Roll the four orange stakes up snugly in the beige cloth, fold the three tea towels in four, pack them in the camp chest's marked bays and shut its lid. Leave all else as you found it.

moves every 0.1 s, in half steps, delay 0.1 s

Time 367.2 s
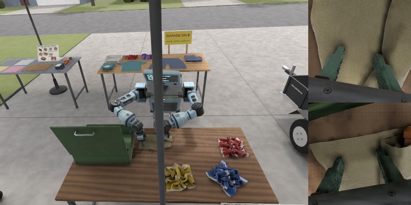C534 R461818551516599502505498600055e399745602 L505817550484599503505498600050e583745576

hold
hold
R499510511503500500527 L501510510503500500522
R500510524 L501510520
R499510527 L503510521502500499500
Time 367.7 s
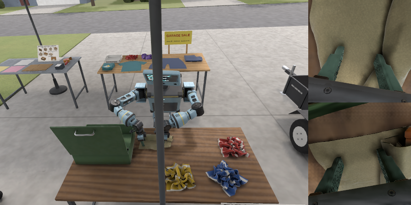C534 R461818553516599501505498600073e398745603 L505817552484599503505498600066e584745576

R500510513503500500500
L501510504
R500510503503500500500
hold
hold
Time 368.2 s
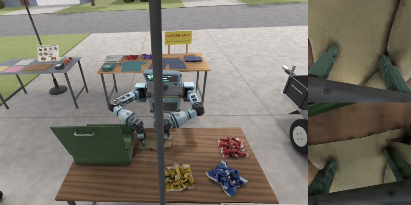C534 R461818555516599500505499600082e397745604 L505817553484599502504498600071e584745576

R498504501 L500504500
R497500497 L500500497
R498492491 L503492492
R498486486503500503500 L505486488500502497500
R501488489 L502488490
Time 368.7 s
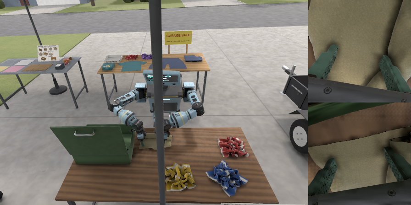C534 R461817554515599502505497600082e398745603 L506816552485599503505497600072e584745576

L500496497
L500500500
hold
R500500497498500501460 L502498496500498500490
R498494483495500507460 L510492484498498494490
